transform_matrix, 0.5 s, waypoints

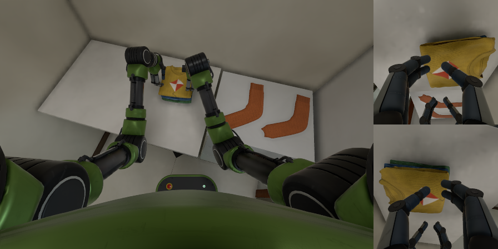R 611 -14 906, 5 10 -99, -100 -1 -5, 20, tips 0 -19 145, 12 18 146, -12 18 146. L 638 130 907, 2 -11 -99, 93 -36 6, 21, tips 0 19 146, 12 -18 147, -12 -18 147. Base. Camera 94 0 1572, 40 0 -92, 0 -100 0
right matrix: 0.015 -0.998 0.053 0.611 -0.995 -0.010 0.101 -0.014 -0.101 -0.054 -0.993 0.906; gripper: 0.020; thumb: 0.000 -0.019 0.145; index: 0.012 0.018 0.146; middle: -0.012 0.018 0.146
left matrix: 0.368 0.930 0.016 0.638 0.925 -0.364 -0.112 0.130 -0.099 0.056 -0.994 0.907; gripper: 0.021; thumb: 0.000 0.019 0.146; index: 0.012 -0.018 0.147; middle: -0.012 -0.018 0.147
base: 0.000 0.000 0.000

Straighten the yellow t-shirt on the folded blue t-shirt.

right matrix: 0.029 -0.997 0.078 0.591 -0.994 -0.020 0.110 -0.029 -0.108 -0.081 -0.991 0.923; gripper: 0.038; thumb: 0.000 -0.030 0.145; index: 0.012 0.028 0.146; middle: -0.012 0.028 0.146
left matrix: 0.362 0.931 0.042 0.617 0.927 -0.355 -0.124 0.150 -0.100 0.083 -0.991 0.924; gripper: 0.037; thumb: 0.000 0.029 0.146; index: 0.012 -0.028 0.147; middle: -0.012 -0.028 0.147
